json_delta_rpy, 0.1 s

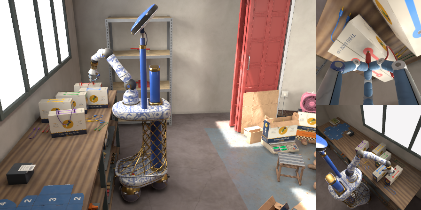R 461 -382 225, 21 -19 -96, 95 29 15, 1, tips 0 -9 132, 9 4 133, -6 3 134. Base. Camera -38 2438 1039, -6 -93 -36, -100 6 -1

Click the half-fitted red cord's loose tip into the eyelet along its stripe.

{"arm": {"position": {"x": 0.0, "y": -0.3, "z": -4.5}, "thumb": {"thumb_x": 0.0, "thumb_y": 1.2, "thumb_z": -1.2}, "index": {"index_x": -1.5, "index_y": -0.5, "index_z": -1.5}, "middle": {"middle_x": 1.5, "middle_y": -1.0, "middle_z": -2.0}}}
